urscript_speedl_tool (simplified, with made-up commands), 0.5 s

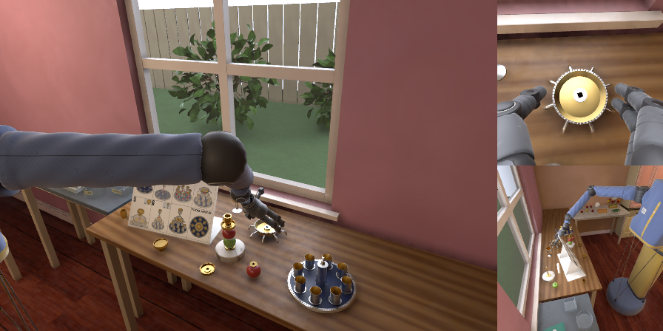R 44 834 1150, 36 82 44, 78 0 -63, 121, tips 0 -72 177, 15 71 178, -15 71 178. Base. Camera 898, -2 44 90, 100 4 0

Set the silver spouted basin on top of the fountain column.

speedl(in_tool([-0.025, 0.000, 0.048, 0.00, 0.00, 0.00]), a=5)
rq_move(51)
set_thumb([0.000, 0.000, 0.000])
set_index([0.000, 0.000, 0.000])
set_middle([0.000, 0.000, 0.000])
set_base([0.000, 0.000, 0.000])
